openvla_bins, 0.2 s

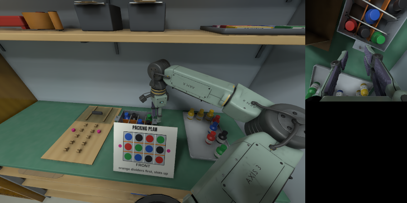R 25 76 554, 0 80 60, -29 -57 77, 38. Base. Camera 526, 0 -80 -60

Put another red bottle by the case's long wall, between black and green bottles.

164 133 121 128 116 119 81 128 128 128
